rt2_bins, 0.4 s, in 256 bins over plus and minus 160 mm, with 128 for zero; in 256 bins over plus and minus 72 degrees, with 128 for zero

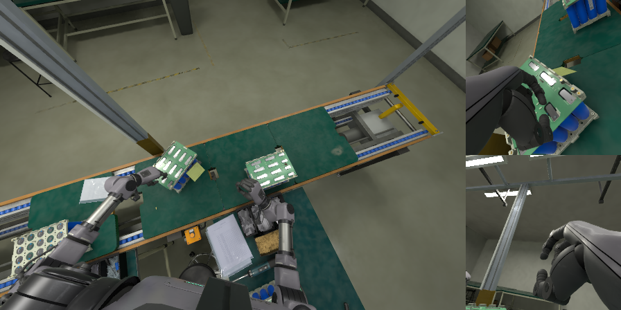R 347 22 1107, 28 93 -24, 38 12 92, 7, tips 16 31 108, 22 62 109, 5 43 74, -11 40 66, -27 38 59. L 313 439 978, 0 0 -100, -82 57 0, 7, tips 15 -31 108, 22 -62 109, 5 -44 74, -11 -40 66, -27 -38 60. Base. Camera 215 11 1829, 36 7 -93, 20 -98 0

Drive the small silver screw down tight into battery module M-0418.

0 128 128 128 128 128 128 236 128 128 128 128 128 128 128 128 128 128 128 128 128 128 128 128 128 112 128 128 121 251 129 124 126 128 131 127 128 128 127 128 128 128 128 128 127 128 128 128
